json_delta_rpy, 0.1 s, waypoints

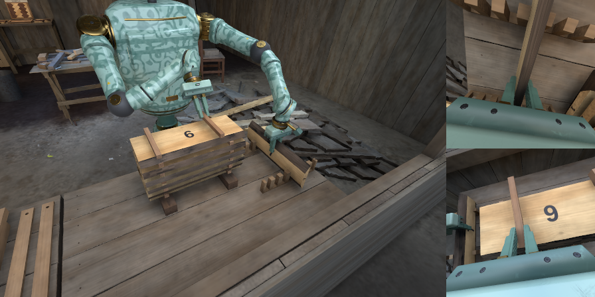R 451 11 279, 65 -4 -76, -5 -100 1, 15. L 575 296 92, 0 0 -100, -5 -100 0, 20. Base. Camera 1082 -316 671, -66 44 -61, 53 85 3

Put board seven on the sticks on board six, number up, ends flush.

{"right": {"position": {"x": -12.3, "y": 41.5, "z": -8.5}, "rotation": {"roll": 0.1, "pitch": 0.0, "yaw": 1.2}, "grip": 0.00}, "left": {"position": {"x": -0.3, "y": -0.8, "z": 0.1}, "rotation": {"roll": -0.4, "pitch": -0.1, "yaw": 0.5}, "grip": 0.00}, "base": {"forward": 0.1, "left": 0.0, "turn_left": 0.0}}
